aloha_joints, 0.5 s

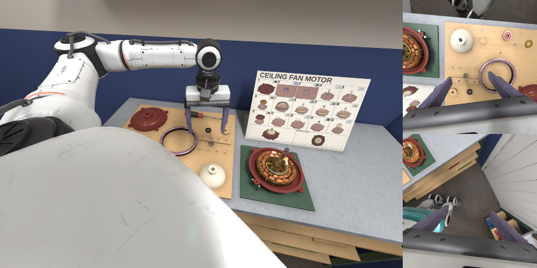R joints 18 132 13 105 -40 107 -159, 272 -379 430, 0 0 -100, 0 -100 0, 128. L joints 99 73 -97 114 93 -90 -88, 400 353 140, 1 0 -100, -78 62 -1, 110. Torso joints 357. Base. Head 49 46. Camera 123 61 528, 45 53 -72, 76 -65 0
[1.730, 1.281, -1.699, 1.989, 1.619, -1.569, -1.536, 0.86, 0.317, 2.304, 0.232, 1.833, -0.696, 1.859, -2.779, 1.00, 0.357, 0.000, 0.000, 0.000, 0.860, 0.801]

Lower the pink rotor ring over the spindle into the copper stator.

[1.635, 1.509, -1.732, 1.996, 1.534, -1.481, -1.404, 0.86, 0.316, 2.305, 0.232, 1.833, -0.697, 1.859, -2.779, 1.00, 0.357, 0.000, 0.000, 0.000, 0.858, 0.801]
